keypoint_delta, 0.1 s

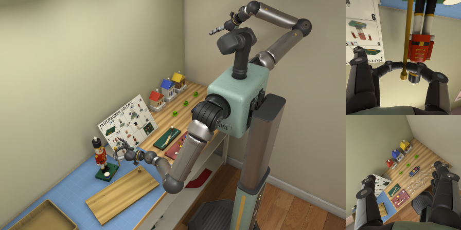R 283 736 1667, -44 77 47, 90 36 24, 126, tips 0 -75 145, 23 74 147, 0 74 147, -23 74 147. L -389 1197 1121, -93 11 34, -34 -3 -94, 3, tips 0 14 128, 23 -88 141, 0 -7 130, -23 -82 143. Base. Camera 1366, -2 64 77, 100 4 0

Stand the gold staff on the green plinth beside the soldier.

R500500500 L494502501502500504499499496t500497499i500497498m500504498r500500500 B500500500
